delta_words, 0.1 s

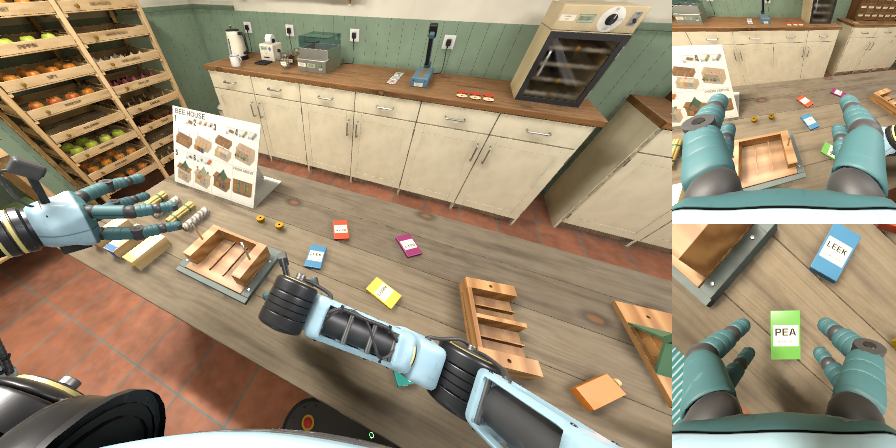R -100 512 237, -15 88 46, 95 0 31, 69, tips 19 -43 131, 19 43 132, -19 43 131, -19 -43 131. L -320 263 296, 60 31 74, 78 -4 -62, 112, tips 19 66 131, 19 -66 131, -19 -66 131, -19 66 131. Base. Camera 595, 0 74 68, 100 0 0

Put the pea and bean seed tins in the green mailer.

R left 5 down 38 away 10 tipaway 0 open 1t500500500i500500500m500500500r500500500 L right 0 tipaway 0 B500500500
